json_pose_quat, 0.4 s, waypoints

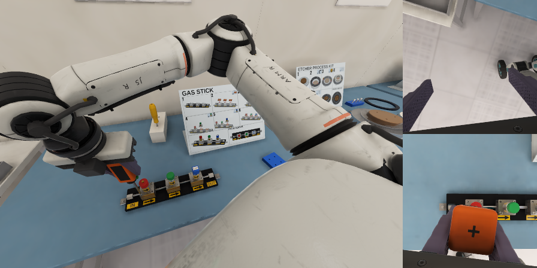R 429 -40 1039, 25 -16 -96, -54 -84 0, 42. L 327 501 1210, 0 0 -100, 0 -100 0, 128. Base. Head -41 41. Camera 132 -55 1366, 56 -50 -66, -66 -75 0
{"right": {"position": [0.429, -0.040, 1.039], "rotation": [0.041, 0.948, -0.280, 0.143], "gripper": 0.042}, "left": {"position": [0.327, 0.501, 1.210], "rotation": [0.001, 1.000, 0.000, 0.001], "gripper": 0.128}, "base": [0.000, 0.000, 0.000], "head": [-0.721, 0.722]}

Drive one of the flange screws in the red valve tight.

{"right": {"position": [0.429, -0.041, 1.030], "rotation": [0.041, 0.948, -0.280, 0.144], "gripper": 0.032}, "left": {"position": [0.329, 0.501, 1.210], "rotation": [0.000, 1.000, 0.000, 0.000]}, "head": [-0.720, 0.721]}
